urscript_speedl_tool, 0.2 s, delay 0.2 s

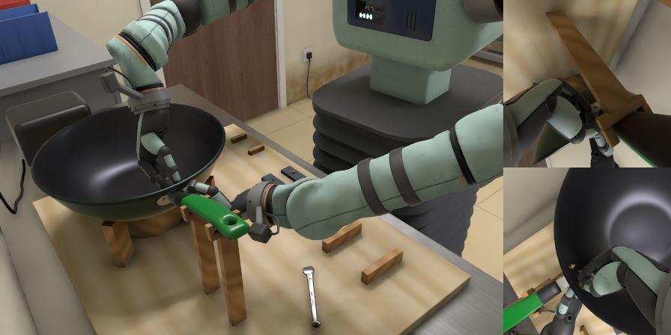R -143 381 543, 57 46 -68, -48 86 18, 0, tips 10 38 102, 18 44 104, 3 48 104. L -134 394 532, -86 -44 26, 36 -88 -30, 1, tips 15 -27 91, 16 -44 92, 6 -37 62. Base. Camera 1397, -4 56 83, 100 7 0

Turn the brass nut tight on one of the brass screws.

speedl(in_tool([-0.001, -0.001, 0.001, 0.00, 0.00, 0.00]), a=5) # right
rq_move(255) # right
set_thumb([0.000, 0.000, 0.000]) # right
set_index([0.000, 0.000, 0.000]) # right
set_middle([0.000, 0.000, 0.000]) # right
speedl(in_tool([0.000, 0.006, 0.000, -0.66, -0.36, 1.42]), a=5) # left
rq_move(255) # left
set_thumb([0.001, -0.007, -0.004]) # left
set_index([0.001, 0.007, -0.007]) # left
set_middle([0.000, 0.000, -0.006]) # left
set_base([0.000, 0.000, 0.00])
